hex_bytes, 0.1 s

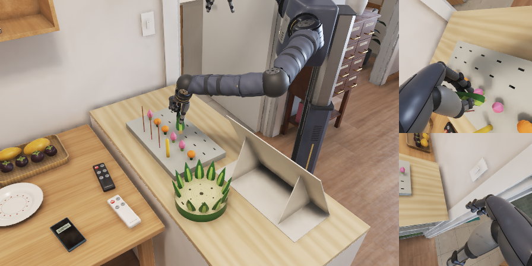R 109 504 1662, 0 100 0, -100 0 6, 96, tips 15 -12 123, 21 106 124, 4 106 125, -13 107 122, -28 104 102. L -66 790 1143, -15 98 -14, 14 -12 -98, 6, tips 16 -35 124, 24 -56 126, 7 -57 126, -10 -41 61, -21 -39 56. Base. Camera 959, 1 60 80, 100 -2 0

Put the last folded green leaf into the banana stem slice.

8008008008008008000008008008008008008008008008008008008008008008007C68D88077CB82F6A3FFF800800800800800800800800800800800800800800800800800800
